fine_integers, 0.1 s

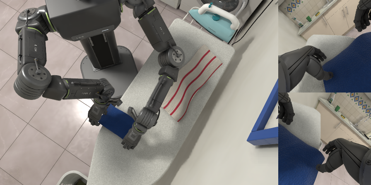R 473 -88 913, 8 4 -100, 60 -80 2, 45, tips 13 11 104, 18 69 105, 3 68 105, -10 68 102, -23 70 92. L 600 9 912, -6 -7 -100, -60 80 -2, 46, tips 13 -10 104, 18 -69 105, 4 -69 105, -10 -68 102, -23 -70 92. Camera 693 37 2003, -25 8 -96, 31 95 -1
47275,-8825,91252,-29686,-9855,-1370,4510,1276,1063,10446,1803,6853,10504,311,6813,10530,-1031,6817,10240,-2321,7020,9151,60022,934,91175,9701,-29072,717,4578,1279,-1019,10436,1766,-6856,10490,374,-6860,10529,-1035,-6850,10215,-2316,-7049,9156

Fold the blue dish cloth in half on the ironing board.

47351,-8889,91590,-29696,-9859,-1373,4523,1301,999,10488,1807,6846,10507,307,6806,10534,-1028,6837,10242,-2316,7026,9148,60021,895,91592,9700,-29072,737,4631,1286,-1030,10438,1765,-6849,10487,309,-6958,10503,-1031,-6856,10211,-2310,-7069,9153
